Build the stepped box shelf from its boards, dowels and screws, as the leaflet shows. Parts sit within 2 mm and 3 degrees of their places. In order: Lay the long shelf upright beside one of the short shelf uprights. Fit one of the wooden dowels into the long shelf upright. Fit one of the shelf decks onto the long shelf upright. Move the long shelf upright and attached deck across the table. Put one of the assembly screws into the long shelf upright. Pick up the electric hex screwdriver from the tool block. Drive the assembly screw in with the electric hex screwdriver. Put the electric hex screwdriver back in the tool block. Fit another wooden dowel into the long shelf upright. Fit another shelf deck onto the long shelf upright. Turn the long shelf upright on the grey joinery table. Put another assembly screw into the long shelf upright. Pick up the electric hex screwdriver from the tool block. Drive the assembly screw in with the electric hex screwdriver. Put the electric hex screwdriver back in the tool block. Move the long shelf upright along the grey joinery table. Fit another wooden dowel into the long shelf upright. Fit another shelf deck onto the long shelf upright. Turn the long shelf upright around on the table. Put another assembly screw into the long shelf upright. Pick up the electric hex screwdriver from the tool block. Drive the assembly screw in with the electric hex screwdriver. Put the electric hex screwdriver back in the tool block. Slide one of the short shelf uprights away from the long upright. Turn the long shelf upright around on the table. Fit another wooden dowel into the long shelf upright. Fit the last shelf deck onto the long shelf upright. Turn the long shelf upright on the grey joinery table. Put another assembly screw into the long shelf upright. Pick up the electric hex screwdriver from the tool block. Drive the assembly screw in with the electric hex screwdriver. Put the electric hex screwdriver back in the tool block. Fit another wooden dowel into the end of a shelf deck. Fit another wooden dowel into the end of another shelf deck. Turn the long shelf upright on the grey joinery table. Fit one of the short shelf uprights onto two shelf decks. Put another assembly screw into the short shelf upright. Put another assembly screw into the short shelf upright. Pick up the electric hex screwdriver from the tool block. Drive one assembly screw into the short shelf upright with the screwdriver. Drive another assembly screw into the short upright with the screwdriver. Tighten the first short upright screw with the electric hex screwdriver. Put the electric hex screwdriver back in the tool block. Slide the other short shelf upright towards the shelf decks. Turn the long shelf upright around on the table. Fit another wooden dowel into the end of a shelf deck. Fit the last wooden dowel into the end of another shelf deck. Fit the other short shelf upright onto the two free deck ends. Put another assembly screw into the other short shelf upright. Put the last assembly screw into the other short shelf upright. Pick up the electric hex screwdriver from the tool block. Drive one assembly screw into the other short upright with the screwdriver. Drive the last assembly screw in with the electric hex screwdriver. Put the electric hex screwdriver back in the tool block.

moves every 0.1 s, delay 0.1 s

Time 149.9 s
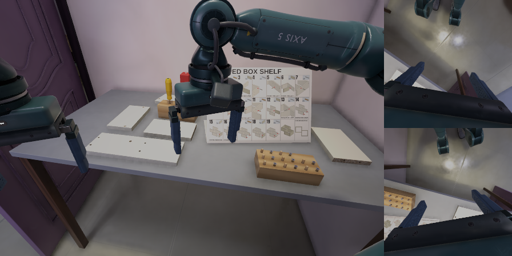C531 R507554325500600500406500466110e581513319 L438556303500600499406499466110e384512253 E481532

hold
R500499500 L500499500
R500495500e500495500 L500495500e500495500
R500489500e500489500 L500489500e500489500
R500484500e500484500 L500484500e500484500
R500481500e500481500 L500481500e500481500
R500476500e500478500 L500477500e501478500
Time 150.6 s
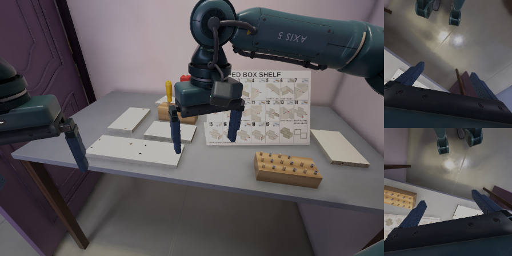C531 R507554325500600500406500466110e581513318 L438555303500600500406499466110e384512253 E481532

R500473500e499477499 L500474500e501477500
R500478500e500479500 L500477500e500479500
R500480500e500480500 L500479500e500479500
R500480500e500480500 L500480500e500480500
R500480500e500480500 L500480500e500481500
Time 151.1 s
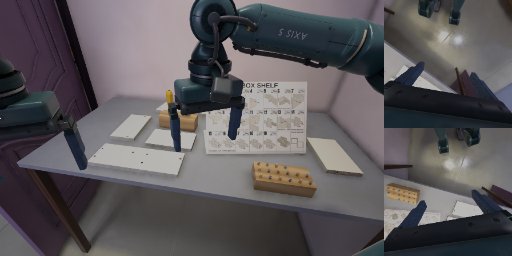C531 R507553325500600500406500466110e581512318 L438554303500600500406499466110e385512253 E481532

R500481500e500481500 L500482500e500481500
R500482500e500481500 L500482500e500481500
R500480500e500480500 L500480500e500481500
R500480500e500480500 L500480500e500480500
R500481500e500481500 L500481500e500480500
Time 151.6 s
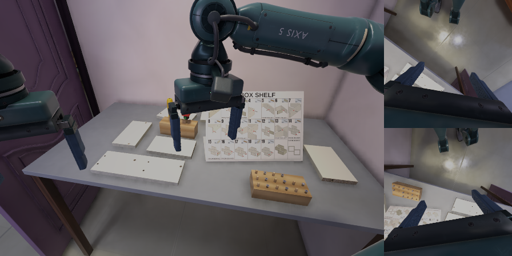C531 R507552325500600500406500466110e581511318 L438554303500600499406499466110e385511253 E481532

R500481500e500481500 L500480500e500480500
R500481500e500481500 L500481500e500481500
R500482500e500481500 L500482500e500481500
R500482500e500481500 L500482500e500481500
R500481500e500481500 L500481500e500481500
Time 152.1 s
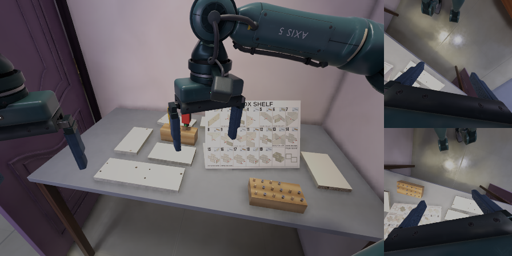C531 R507552325500600500406500466110e581511318 L438554303500600500406499466110e385511253 E481532

R500481500e500481500 L500481500e500481500
R500481500e500481500 L500481500e500481500
R500481500e500481500 L500482500e500481500
R500481500e500481500 L500481500e500481500
R500482500e500481500 L500481500e500482500
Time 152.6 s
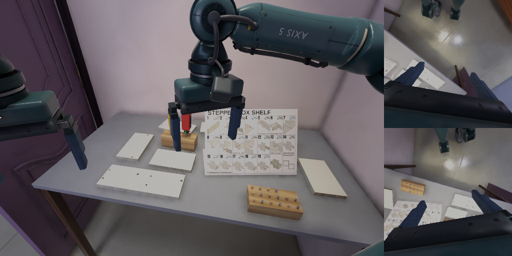C531 R507553325500600500406500466110e581511318 L438554303500600499406499466110e385511253 E481532

R500484500e500483501 L500484500e499483500
R500489500e501485501 L500489500e499485500
R500495500 L500495500
hold
hold
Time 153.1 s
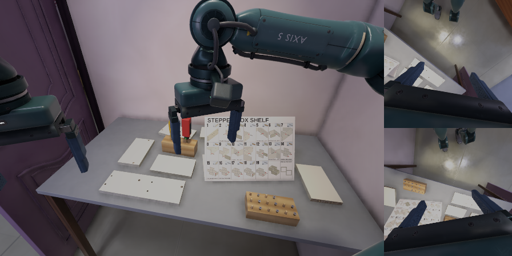C531 R507554325500600500406500466110e581513319 L439555303500600500406499466110e384512253 E481532

hold
R500499500
hold
E498508
E492525
E488541
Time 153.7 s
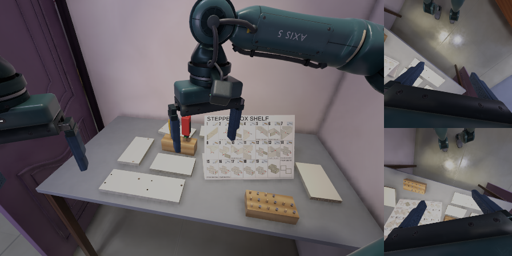C532 R507554325500600500406500466110e581512319 L438555303500600499406499466110e384512252 E481533

E488541
hold
hold
hold
hold
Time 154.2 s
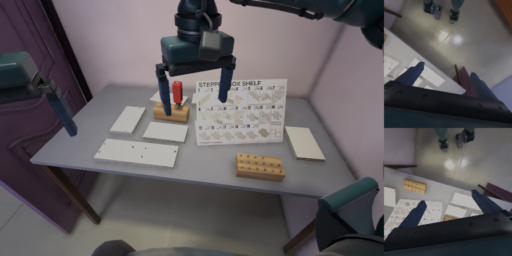C541 R502550327500600500408500462110e576509324 L435552301500600499408499462110e383509249 E478542

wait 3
R487506507502508503470
R472514514503516507500
R460520519503523511500
R455523521503527514500
R457525522502529516500
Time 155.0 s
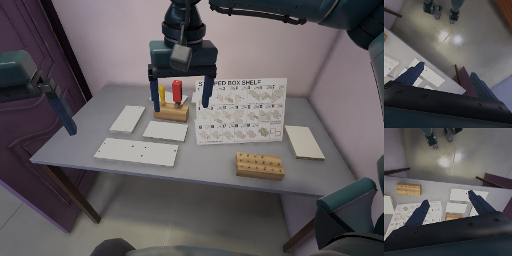C541 R494554331493600503403494476094e571511327 L435552301500600499408499462110e383508249 E478542

R461524521501530517500e487508506
R465524521499530517500
R468524520498529517500
R473524520496529517500
R477524519495529518500
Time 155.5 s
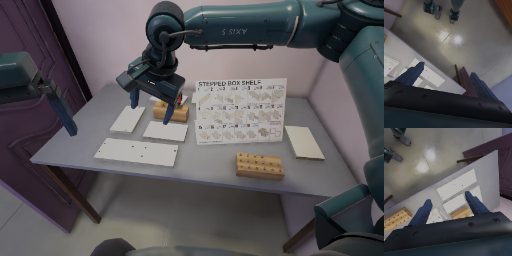C541 R471569343468594515413465534080e564517330 L435552301500600499408499462110e383509249 E478542

R480524518493529518500
R483524518492529518500
R486526519492528517500
R489527520491528517500
R491528520490528517500
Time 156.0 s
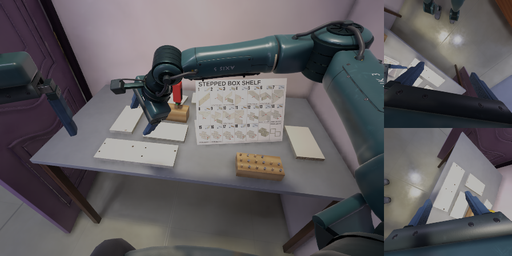C541 R461581352452584524452451573080e563528333 L435552301500600499408499462110e383509249 E478542

R493529520489528517500
R495530520489527516500e498528500 Le500500500
R497532521489527516500e498530499
R498534521489528516500e495533498
R499536521488528515500e493538496
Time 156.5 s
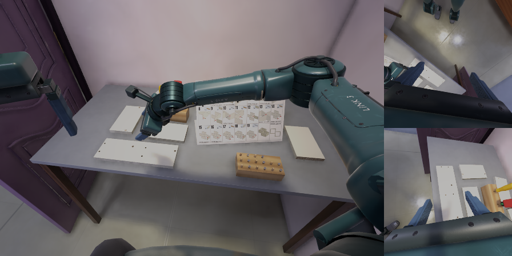C541 R457598364443573537516465592080e562543333 L435552301500600500408499462110e383509249 E478542

R499538522488527515500e493541493
R500539521488526514500e490538492
R500533517490522511500
R500524512493516508500
R500513506497509505500
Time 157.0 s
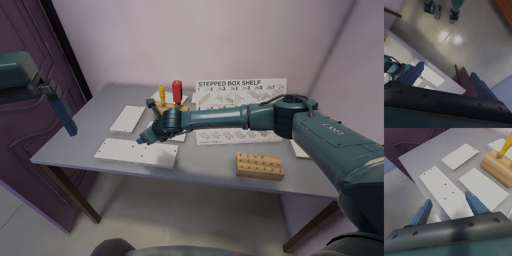C541 R456618375446569548563495578080e557562330 L435552301500600499408499462110e383509249 E478542

hold
hold
R500500500
hold
hold
R500500500
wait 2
R500507498
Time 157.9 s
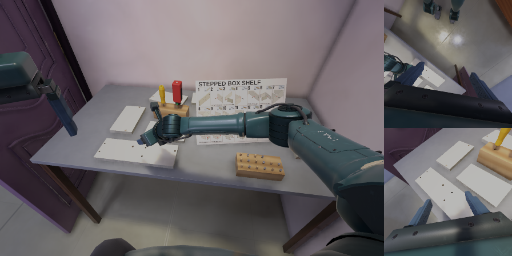C541 R456621377447568551569500572080e556566329 L435552301500600499408499462110e383509249 E478542

R501512496500499500500
R501510497
hold
hold
hold
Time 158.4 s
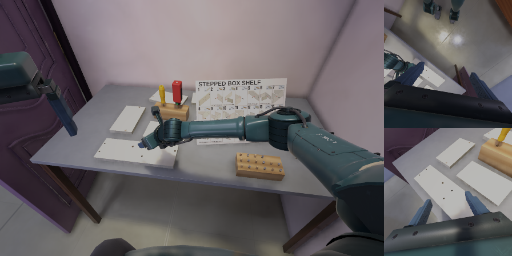C541 R456625376446568550568500573080e556568328 L435552301500600499408499462110e383509249 E478542

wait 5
R495510504
R490522509
R487531513
R485533515
R486533513
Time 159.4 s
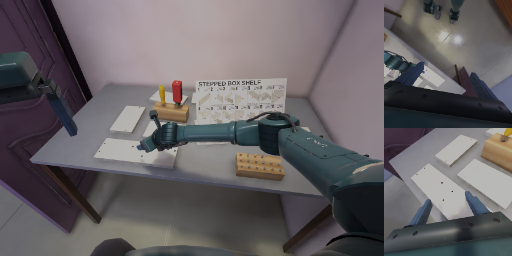C541 R453633379446568550568500573080e549571326 L435552301500600499408499462110e383509249 E478542

R488530511
R493524508
R496518505
R498515502
R499514500
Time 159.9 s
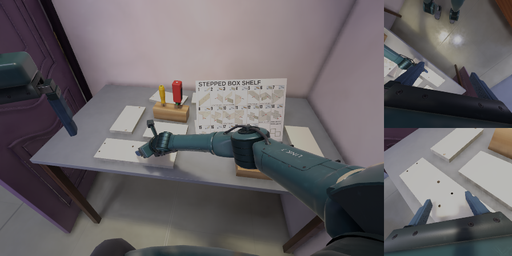C541 R447646384446568550568500573080e534577321 L435552301500600499408499462110e383509249 E478542

R500514500
R501512501
R500507500
R502508499499500499500
hold
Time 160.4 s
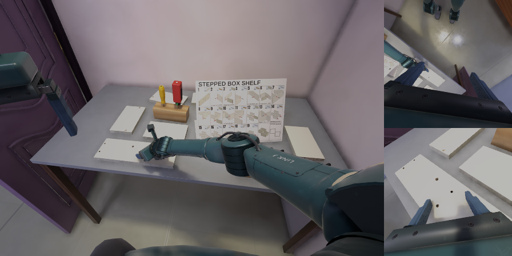C541 R446652385445567551568500573080e529579319 L435552301500600500408499462110e383509249 E478542

hold
R501507489496500495500e502496503
R500507479493501492500e504493505
R499507474491501491500
R499507471491500490500
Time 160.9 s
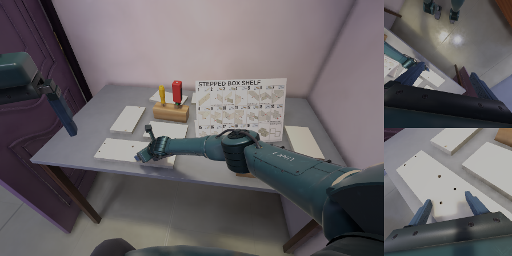C541 R445652381449571548568500573080e530577320 L435552301500600500408499462110e383509249 E478542

R497507470491500490500
R497507473492500491500
R498507476493499492500
R499505479494499493500
R500495486
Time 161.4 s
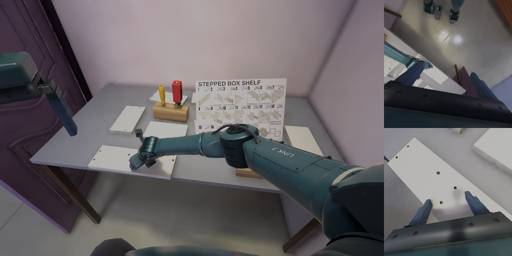C541 R444652369460584538569500573080e528574321 L435552301500600500408499462110e383509249 E478542

R501484493
R503471498
R506465495
R510456491
R512450488
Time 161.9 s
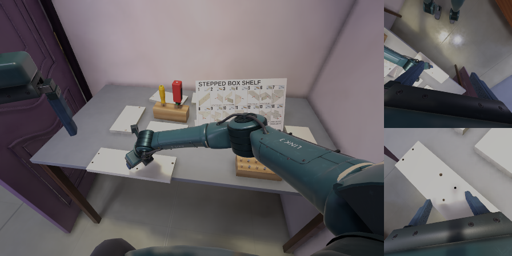C541 R445642364463586535568500573080e534568325 L435552301500600499408499462110e383509249 E478542

R511455489499500500500
R509467491e515481508
R505483496
R501495499
hold
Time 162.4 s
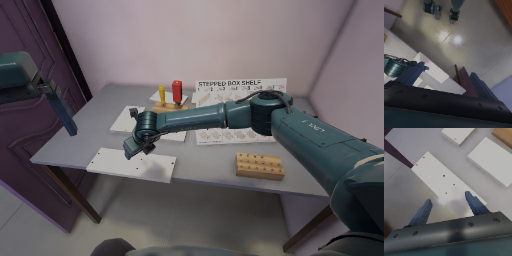C541 R450623359463586535568500573080e544558331 L435552301500600499408499462110e383509249 E478542

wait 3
R500500500
hold
hold
R496501505503500503490
R493502509505499505500
R494502506
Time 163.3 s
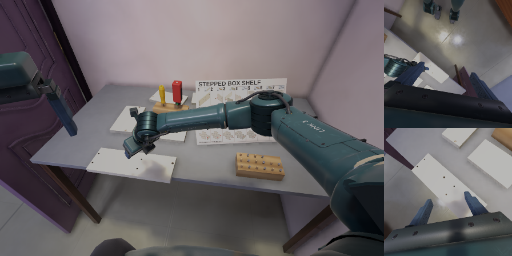C541 R450622360462585536568500573076e544559331 L435552301500600499408499462110e383509249 E478542

R498500502501500501500
hold
hold
hold
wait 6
R496512504
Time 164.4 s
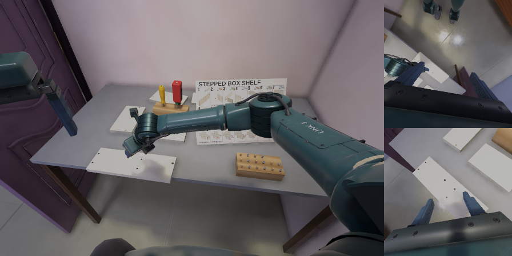C541 R448623361459583538568500573070e544560331 L435552301500600499408499462110e383509249 E478542

R492525508
R489535510
R489538511
R490537510
R491533509
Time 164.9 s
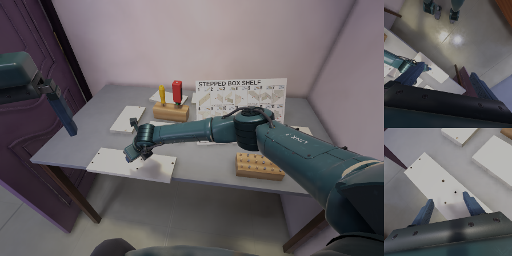C541 R444638366459583538568500573070e536566327 L435552301500600499408499462110e383509249 E478542

R493526506
R496520503
R498516501
R500514501
R500513500
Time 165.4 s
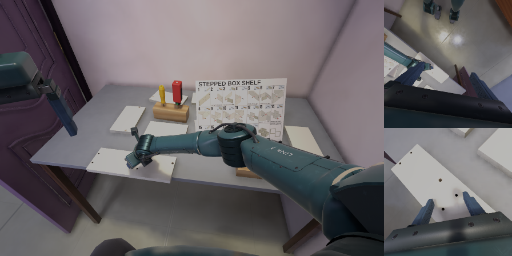C541 R441650368459583538568500573070e527573321 L435552301500600499408499462110e383509249 E478542

R500512500501500500500
R500508499
hold
hold
R500508494498500497500
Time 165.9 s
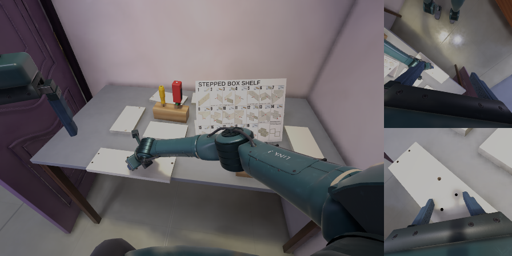C541 R440652369458582539568500573070e525575320 L435552301499600500408499462110e383509249 E478542

R500506490497500496500
R500496490
R501485495
R503471498e513482515
R506465494499500500500
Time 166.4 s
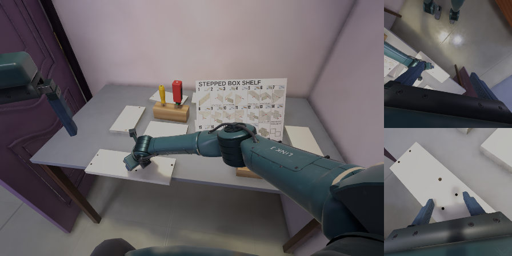C541 R441648366461584537568500573070e527573321 L435552301500600499408499462110e383509249 E478542

R510457490
R513450487
R513455489
R510467491
R505482495
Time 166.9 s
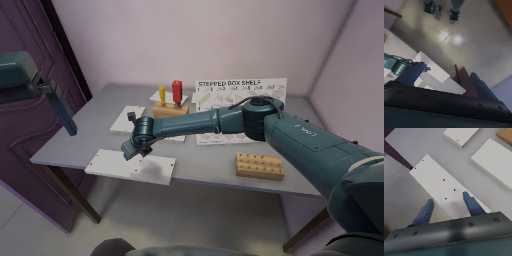C541 R447625361461585536568500573070e540561330 L435552301500600500408499462110e383509249 E478542

hold
hold
hold
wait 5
R500502500 L500502500
R500508500e499506500 L500508500e500508500
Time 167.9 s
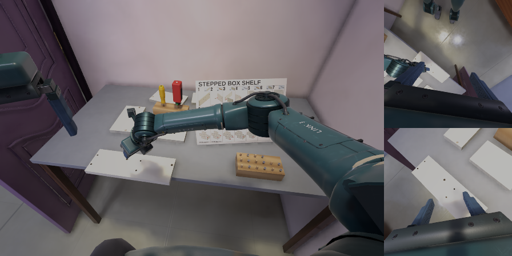C541 R447623360461585536568500573070e542559330 L435552301500600499408499462110e383509249 E478542

R500516500e499514500 L500516500e500517500
R500523500e499521500 L500522500e500522500
R500525500e499524499 L500525500e499523500
R500523500e499522499 L500523500e499521500
R500518500e500518500 L500519500e500519500
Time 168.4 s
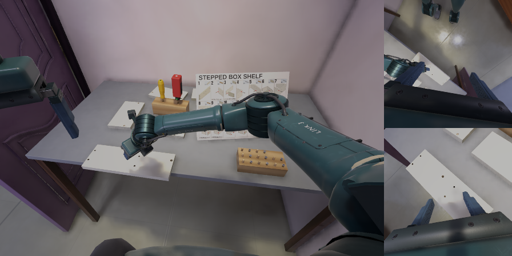C541 R447625360461585536568500573070e542558330 L435554301500600499408499462110e383508249 E478542

R500516501e500517501 L500516500e501518499
R500511501e501514501 L500511500e501514499
hold
hold
hold
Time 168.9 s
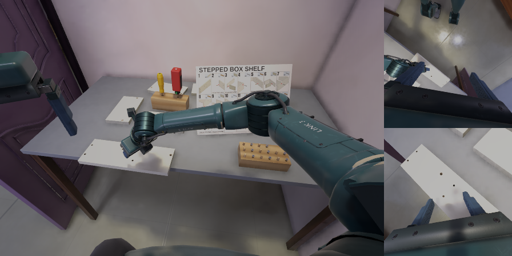C541 R447623360461585536568500573070e542559331 L435552301500600499408499462110e383509249 E478542

hold
hold
L500505512499495492460
L501510525497490484460
R500501500 L501513532494485478460
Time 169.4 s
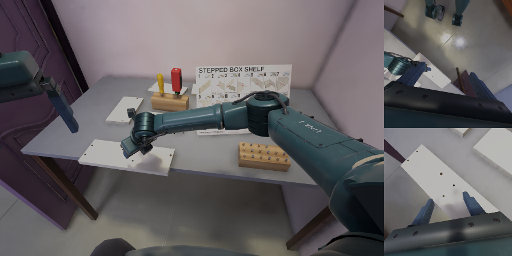C541 R447623360461585536568500573070e542559331 L435553305508600499410506457101e383510249 E478542

L502514533493482475460
L503513528491480474460
L503511522490479475465
L502509516488479476500
L501507512487479476500
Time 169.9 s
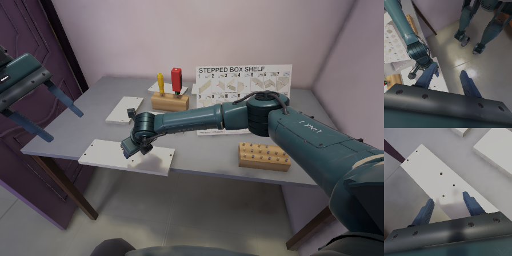C541 R447623360461585536568500573070e542559331 L436560319548587494436531429060e381523253 E478542

L501507508485479476500
L500507505484479477500e492519489
L499507502483480478500
L499507501482480479500
L498508500481481479500
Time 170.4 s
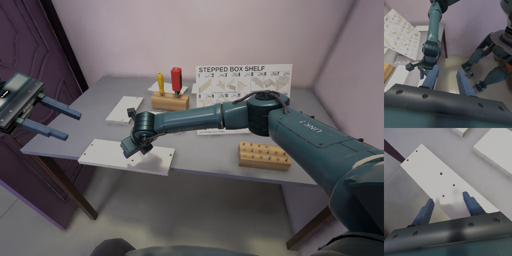C541 R447622360461585536568500573070e542559331 L436563323584554501487521403043e377535249 E478542

L497509499481481479500
L496511499480481479500
L495512499480481479500
L494514500479482480500
L494515500479482480500e496515481
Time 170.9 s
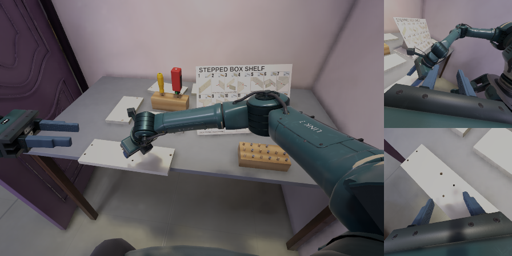C541 R447622360461585536568500573070e542559331 L435568322595524518522486403043e373546239 E478542

L494517501479482480500e497514481
L492520502478483480500e498514482
L491524504478483480500e499515484
L491526505478483480500e500515485
L490528507479482480500e502517487
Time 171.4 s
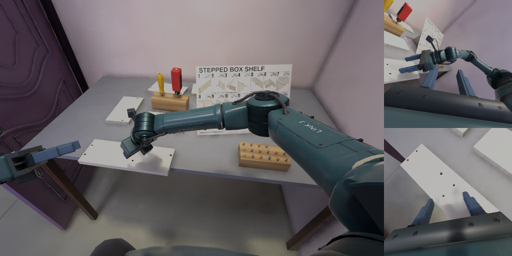C541 R447623360461585536568500573070e542559331 L431579324590501544536439429043e372555229 E478542

L490530509479482480500e503518489
L490534510478483479500e505519493
L489537513479482479500e507522496
L489540515479482480500
L490542516480483481500
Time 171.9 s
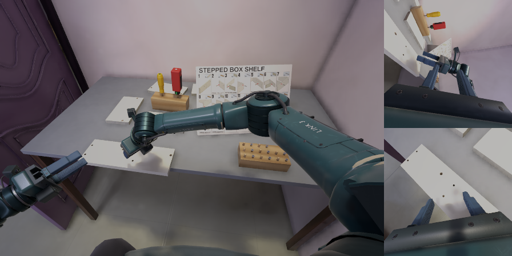C541 R447623360461585536568500573070e542559331 L425598329566494575519405476043e374565224 E478542

L491535515484485484500
L493527511488489489500
L497515506494494494500
L499505502498497498500
hold
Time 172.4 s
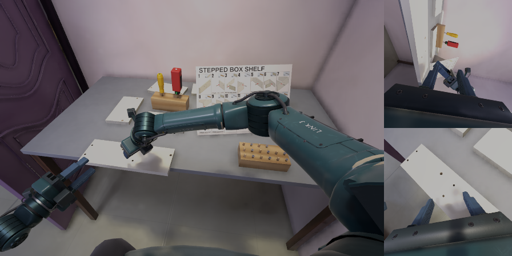C541 R447623360461585536568500573070e542559331 L421613335549500587500400500043e379575224 E478542

hold
hold
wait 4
L503514504500501500500
L506530508
L508544512e519521524
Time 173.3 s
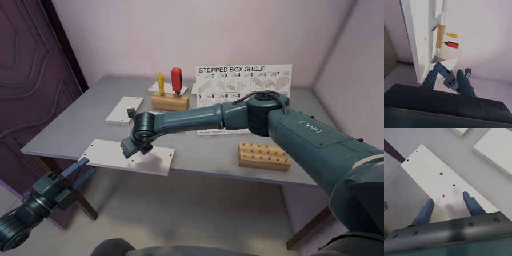C541 R447623360461585536568500573070e542559331 L422615336549500587500400500043e380576225 E478542

L510550514499500500500
L512547516499501500500
L513539518
L513524521
L513511522
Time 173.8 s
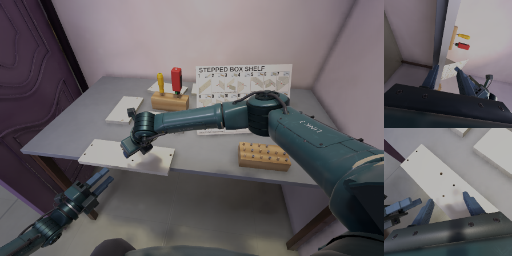C541 R448622360461585536568500573070e542559331 L427638344550500586500400500043e394588240 E478542

L512503522
L512501520
L510500517
L507500514
L504500508
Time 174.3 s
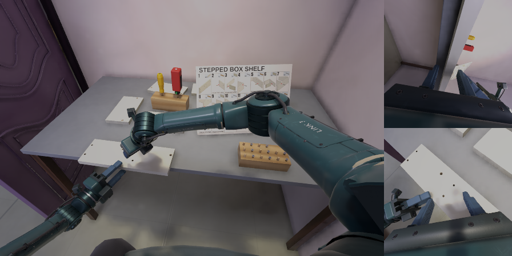C541 R447623360461585536568500573070e542559331 L434641355550500586500400500043e404591251 E478542

hold
hold
hold
L500501500500500500460
L500500500500500500460
L500500500500500500460
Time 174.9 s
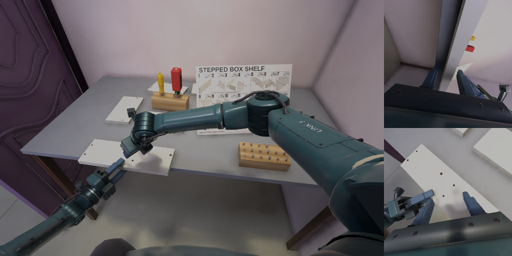C541 R447623360461585536568500573070e542559331 L435641357550500587500400500043e406591253 E478542

L500500500500500500467
L500500500
hold
hold
hold
L500490500
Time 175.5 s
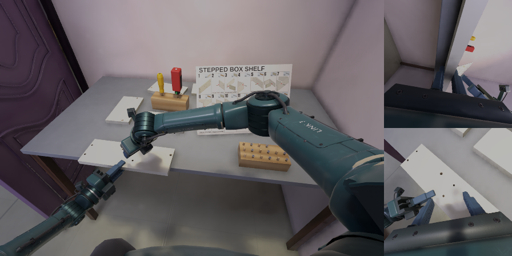C541 R447623360461585536568500573070e542559331 L435641357550500587500400500018e406591253 E478542

L500479500
L499465501
L500458500e475483490
L500460500
L501469500
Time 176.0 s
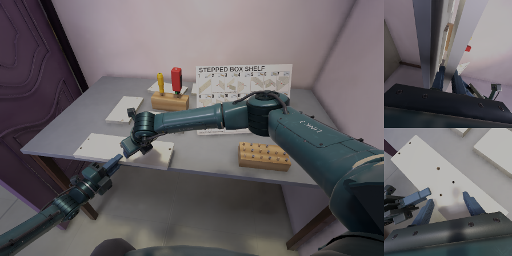C541 R448623360461585536568500573070e542559331 L435629357550502587501400502018e396586248 E478542

L502477500
hold
hold
hold
R506499494501501498500
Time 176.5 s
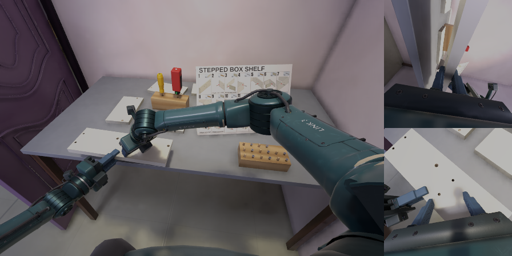C541 R447620359459584535567503574070e543558331 L434624356549506587505400504018e392583245 E478542

R510487486501500499500
R512474475
R513463470
R514457469
R516457468 L501499500
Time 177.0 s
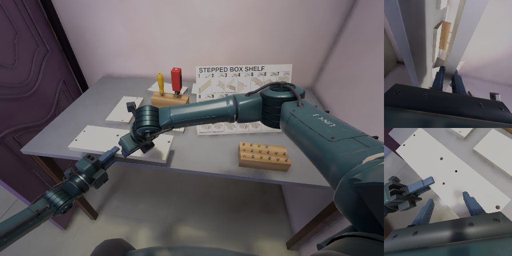C541 R451612352459584535567502574070e550553332 L435621356550502586500400502018e392583246 E478542

R517457468500501499500e511477503
R517458467e510474503
R517459465
R518461464
R518462464500500499500 L500497500502500500500
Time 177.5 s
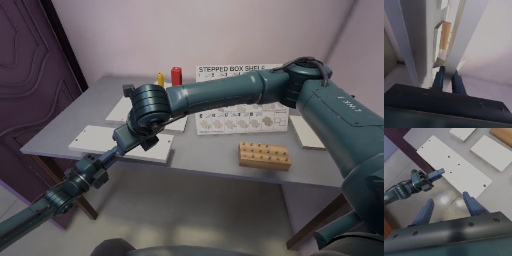C541 R461587333460584536568501574070e556541334 L435620356550502587500400502018e392583246 E478542

R517466465
R514473471 L500499500
R511480479500500499500
R506489489
hold
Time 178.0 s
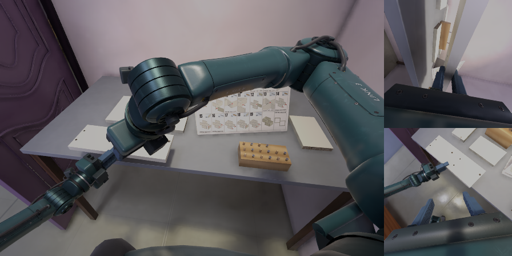C541 R469571317461584536568500574070e557532334 L435620357550501587500400501018e392583246 E478542

R500500499
hold
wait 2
R512492504499498502480 L510487498498503495500
R524484510498495505500 L520473496495506489500
R533474515498493507500 L530460494492510483500
